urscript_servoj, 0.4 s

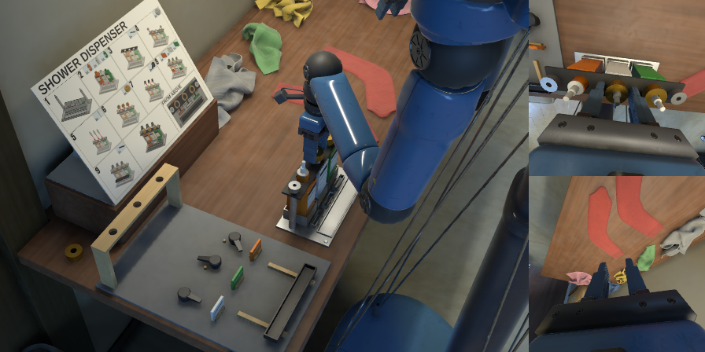R joints 39 -5 142 0 -112 0, 347 -436 1121, 33 -27 -90, 64 77 0, 32. L joints -44 5 102 0 -108 -139, 357 -49 959, 0 0 -100, -5 -100 0, 44. Torso joints 816. Base. Camera -10 925 1910, 32 -63 -71, -89 -46 1
servoj([0.6877, -0.0813, 2.4754, -0.0033, -1.9509, 0.0000]) # right
rq_move(169) # right
servoj([-0.7633, 0.0929, 1.7819, -0.0002, -1.8796, -2.4276]) # left
rq_move(135) # left
set_torso([0.816])
set_base([0.000, 0.000, 0.0000])

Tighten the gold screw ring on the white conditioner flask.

servoj([-0.7600, 0.0903, 1.7862, 0.0039, -1.8791, -1.5029]) # left
